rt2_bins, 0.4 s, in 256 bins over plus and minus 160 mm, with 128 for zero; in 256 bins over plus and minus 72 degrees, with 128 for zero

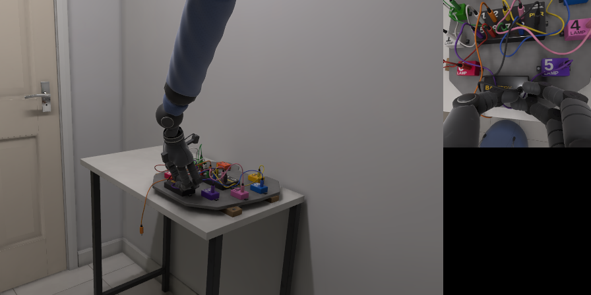R 573 -517 879, 40 2 -92, -39 -90 -19, 0, tips 0 -9 157, 15 18 160, -15 -1 156. Base. Camera -452 -1096 1335, 88 39 -27, 42 -91 6

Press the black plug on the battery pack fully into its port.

0 128 129 126 128 128 128 255 128 128 128 128 127 128 128 128 128 128 128 128
